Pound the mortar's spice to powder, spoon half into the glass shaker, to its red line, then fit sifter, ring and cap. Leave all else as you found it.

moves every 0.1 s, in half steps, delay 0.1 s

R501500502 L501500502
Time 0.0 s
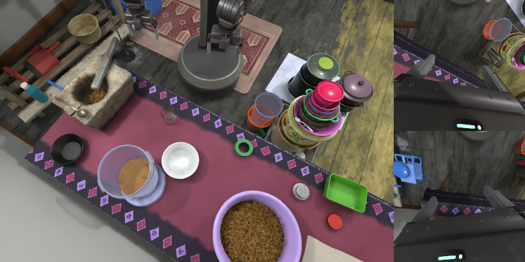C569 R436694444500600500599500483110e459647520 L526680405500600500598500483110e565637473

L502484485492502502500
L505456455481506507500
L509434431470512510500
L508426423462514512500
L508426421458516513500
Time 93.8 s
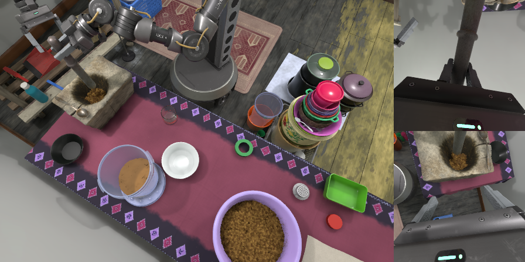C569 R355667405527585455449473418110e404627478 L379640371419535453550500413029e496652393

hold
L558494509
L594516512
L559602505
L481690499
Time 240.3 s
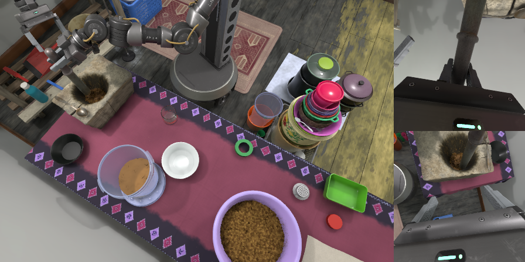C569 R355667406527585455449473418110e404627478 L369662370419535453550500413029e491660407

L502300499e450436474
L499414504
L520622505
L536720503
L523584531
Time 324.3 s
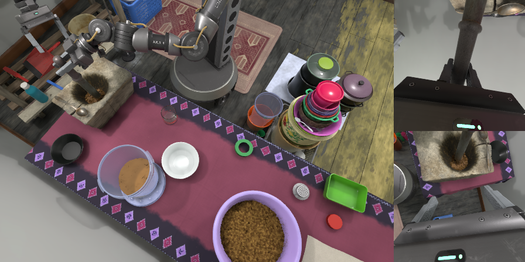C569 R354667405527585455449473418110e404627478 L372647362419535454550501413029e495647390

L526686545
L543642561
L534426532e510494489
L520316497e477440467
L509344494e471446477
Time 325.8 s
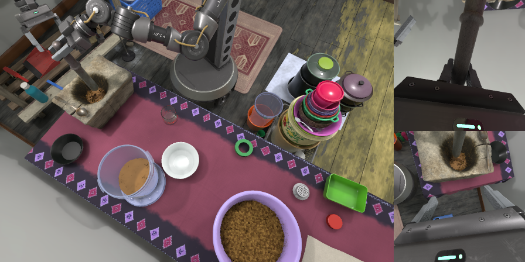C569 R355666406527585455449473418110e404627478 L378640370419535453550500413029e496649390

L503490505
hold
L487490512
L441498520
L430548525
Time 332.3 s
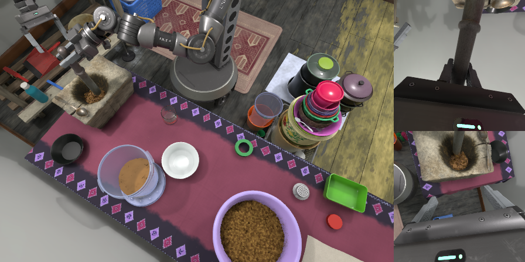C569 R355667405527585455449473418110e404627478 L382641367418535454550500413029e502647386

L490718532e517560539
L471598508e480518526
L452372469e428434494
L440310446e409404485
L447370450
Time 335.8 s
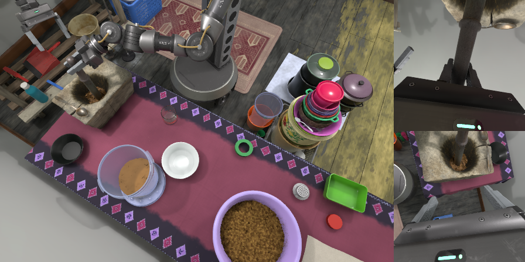C569 R356666406527585455449472418110e404627478 L378661371418532453550499413029e501652390

L500482500
L502460501e486482495
L503438505e485476492
L505424505e483474492
L504424507e482478494
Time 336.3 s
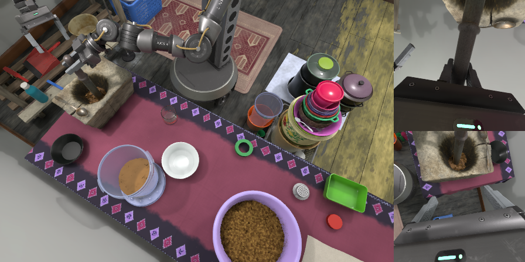C569 R355667405527585455449473418110e404627478 L378657370419536454550500413029e500651389

L503432505e482480496
L503434503e481480497
L505436503
L505454505
hold
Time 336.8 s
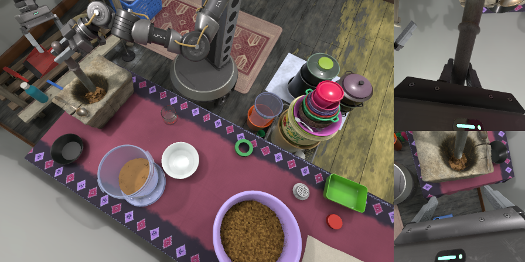C569 R355667405527585455449473418110e404627478 L378642370419535454550500413029e497647388

hold
hold
hold
hold
hold
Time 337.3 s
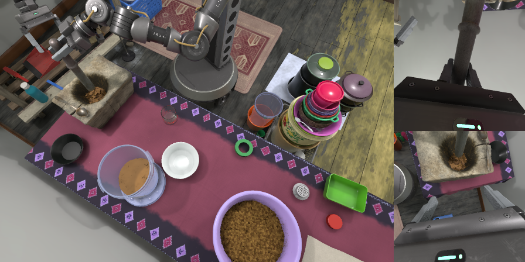C569 R355667405527585455449473418110e404627478 L378640370419535454549500413029e497646388

L505494503
L504496501
hold
hold
L506492507
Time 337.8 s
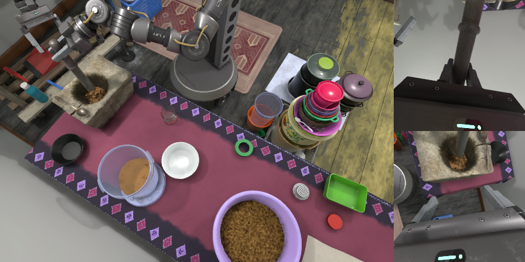C569 R355667405527585455449473418110e404627478 L377641370418535454549500413029e497646388

L506492507
L504492507
L465496516
L413502530
L434590526
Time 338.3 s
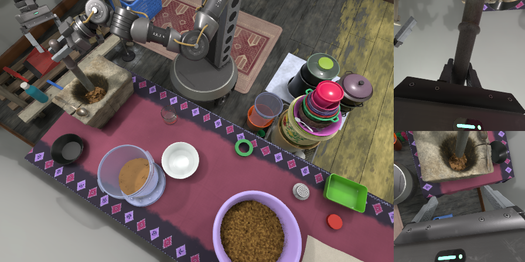C569 R355667405527585455449473418110e404627478 L376641370419535454550500413029e495646388

L514706507e530564527
L566638484e562554492
L545406482e515476471
L513322488e472442474
L495364495501498502492
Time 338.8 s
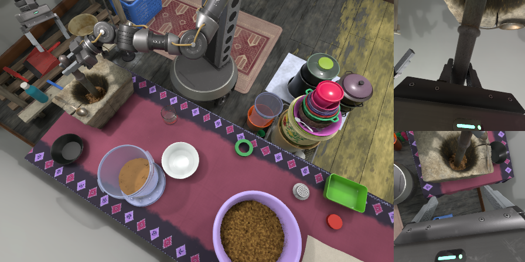C569 R356666405527585455449473418110e404627478 L374657370418535454549500413029e496649391

L510564506499500496500
L530714496
L539646514e538554517
L519408555e483482498
L495310590e446452500
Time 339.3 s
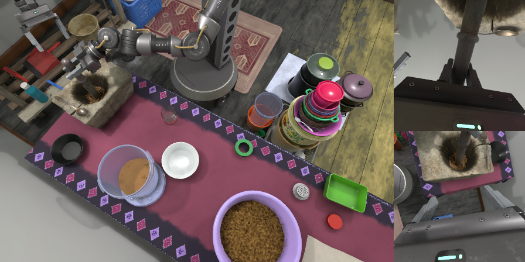C569 R355666405527585455449473418110e404627478 L376665369418534453549500413029e500653391

L485360591e445464511
L500552539e499512511
L514700461e540546510
L522632426e538528496
L509410458e491468482
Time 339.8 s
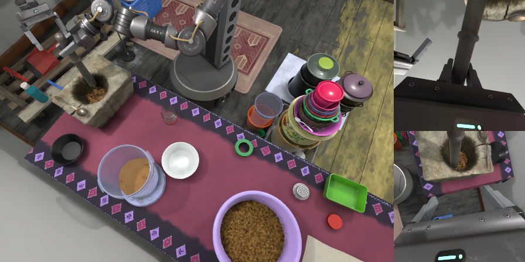C569 R355666407527585454449472419110e404627478 L375658380419534453550498413030e497650391

L493304504e460444484
L492356515e461456494
L503556503
L509714471
L530670467
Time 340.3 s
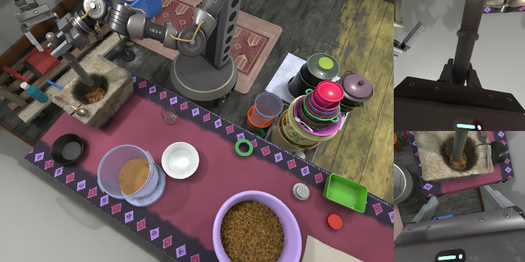C569 R355666407527585454449472418110e404627478 L374645376418534454549501413029e495645389

L549468505e530500480
L560330546e512470468
L560318552e504474478
L558408547
L520560513
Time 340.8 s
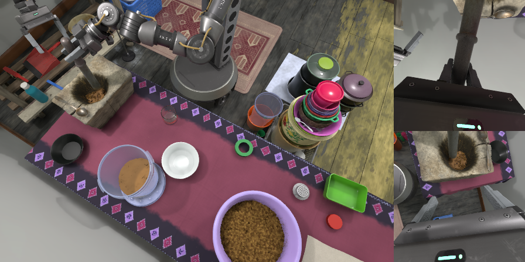C569 R355667405527585455449473418110e404627478 L384644376419535454549500413029e502648386

L474674472
L455680454
L469484477e468482502
L491310506e452442484
L502300516e457446485
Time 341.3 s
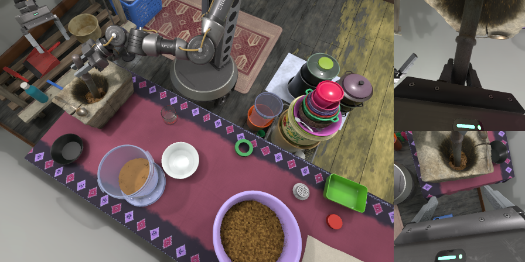C569 R354667405527585455449473418110e404627478 L380665373419535454549500413029e504652388

L503424512
L487616497
L475724478
L504630470e517526510
L546414469e526472464
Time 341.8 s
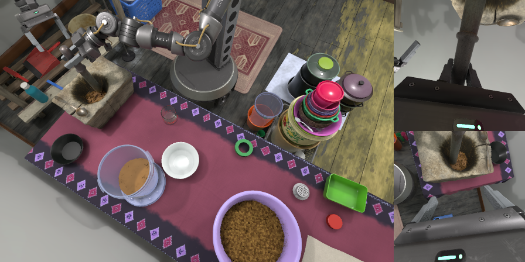C569 R355667405527585455449473418110e404627478 L377663373418535454549501413029e500650389

L572308475e531452446
L574328468e530464459
L557450481e533496483
L506588500e517528510
L457674518e484546540
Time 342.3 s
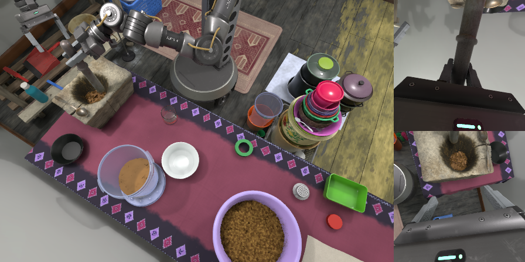C569 R355666406527585455449473418110e404627478 L390643365419536454549500413029e509646381

L445660527e458540551
L471472522e458488513
L502314516e458444482
L514300507e465444478
L513410509
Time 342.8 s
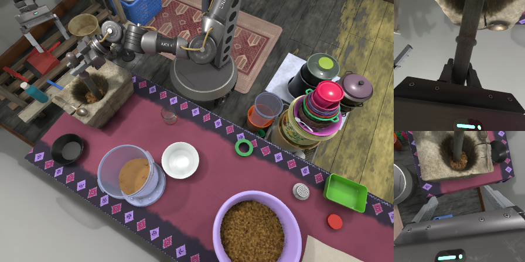C569 R354667405527585455449473418110e404627478 L382653369419535454549500413029e504648385

L492590517
L471704516e498552540
L476652494e491532529
L493428452e481460482
L507298426e475416455
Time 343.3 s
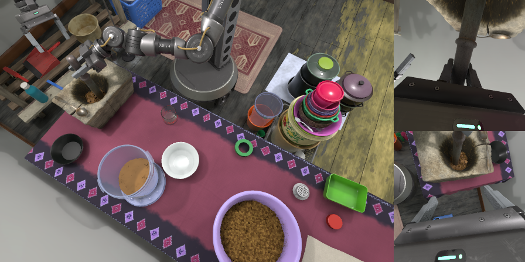C569 R355667405527585455449473418110e404627478 L378668370418534453549500413029e502652388

L514320420e481426462
L511488464e497490495
L497670528e506564540
L495672568e503572549
L503472557e487504512
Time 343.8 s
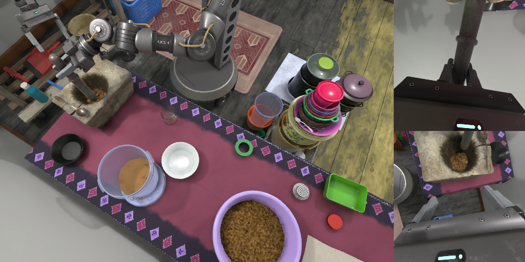C569 R355666405527585455449473418110e404627478 L379654359418535454549500413029e502645384

L515300517e472440474
L519314501e474442474
L516488514e496498501
L503666526e514554529
L487704528e504564545
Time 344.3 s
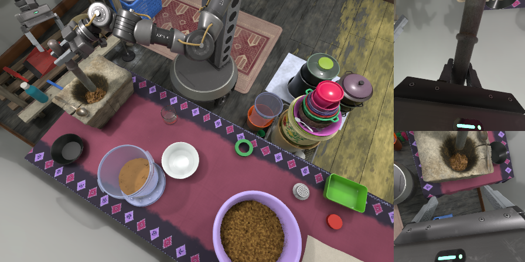C569 R355666406527585455449472418110e404627478 L380642366418535454549500413029e500644384

L461520502e458492520
L439326473e412410495
L432312462e408400496
L456444483e443454513
L514644515e515556527
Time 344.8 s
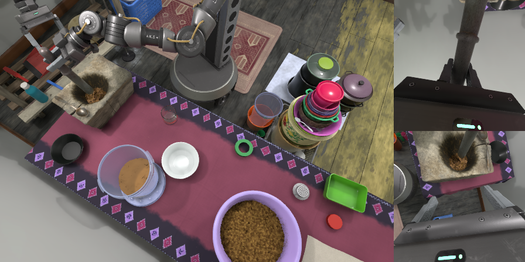C569 R355667405527585455449473418110e404627478 L369642363418535454549500413029e491639387

L557690534e556590522
L559528528e541532491
L529320507e494450469
L509310495e474438474
L510450506e493486496
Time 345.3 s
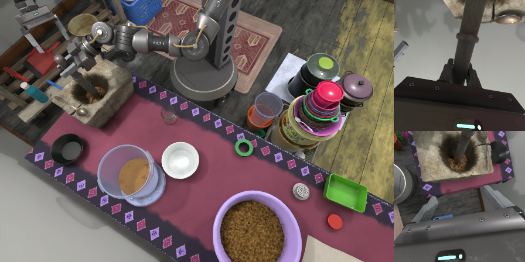C569 R355667405527585455449473418110e404627478 L374651366419535454550500413029e497645387

L521652515e532556518
L534704518e543576528
L527526517e515516502
L510312516e472446479
L503304512e462442481
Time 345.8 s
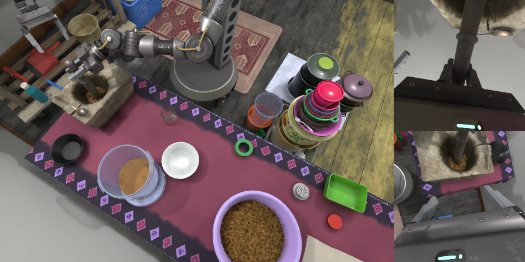C569 R355667405527585455449473418110e404627478 L378664368419535454549501413029e502651388

L505404511e474472497
hold
hold
L450496530
L413518561
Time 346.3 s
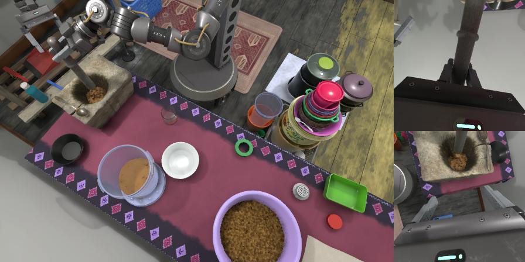C569 R355667405527585455449473418110e404627478 L378641369419535454550500413029e498644385

L449622549e466522542
L529704499e542566518
L562578469e551530482
L533354477e500458469
L502308493e468438480
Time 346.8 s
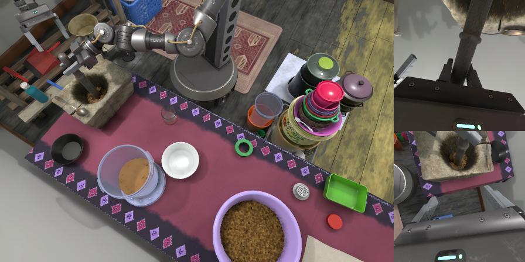C569 R355667406527585455449473418110e404627478 L373664372419534453550497413030e497649390

L497410503e478470496
L510618506e522538513
L532720489e544574524
L541602514e531540508
L526360557e483474490
